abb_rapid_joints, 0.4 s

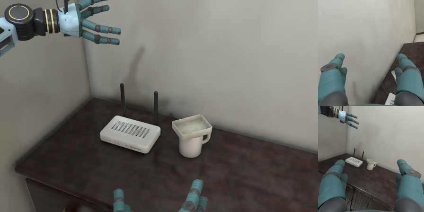R joints -31 25 -8 113 114 -46 -29, 349 -79 320, 46 88 -7, 86 -43 27, 112, tips 19 -66 131, 19 66 131, -19 66 131, -19 -66 131. L joints -31 0 45 130 86 -41 6, 408 426 451, 100 -3 -7, -6 -91 -40, 112, tips 19 66 131, 19 -66 131, -19 -66 131, -19 66 131. Torso joints 715. Camera 226 -378 727, 31 76 -57, 93 -37 0
T_ROB_R: MoveAbsJ [-31.0,25.4,-8.0,113.1,113.9,-45.6,-28.7], vmax, fine, tool0;
T_ROB_R: g_MoveTo 111.7;
T_ROB_R: Set_thumb [18.6,-65.8,131.2];
T_ROB_R: Set_index [18.6,65.7,131.2];
T_ROB_R: Set_middle [-18.6,65.7,131.2];
T_ROB_R: Set_ring [-18.6,-65.7,131.2];
T_ROB_L: MoveAbsJ [-31.2,0.1,44.7,130.0,86.3,-40.6,6.1], vmax, fine, tool0;
T_ROB_L: g_MoveTo 111.7;
T_ROB_L: Set_thumb [18.6,66.1,131.0];
T_ROB_L: Set_index [18.6,-66.2,131.0];
T_ROB_L: Set_middle [-18.6,-66.2,131.0];
T_ROB_L: Set_ring [-18.6,66.2,131.0];
Set_torso [714.6];

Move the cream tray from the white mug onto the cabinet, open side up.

T_ROB_R: MoveAbsJ [-30.8,24.9,-8.0,112.1,114.1,-46.1,-29.6], vmax, fine, tool0;
T_ROB_L: MoveAbsJ [-31.2,-0.2,44.5,129.4,87.0,-40.5,4.8], vmax, fine, tool0;
Set_torso [670.4];
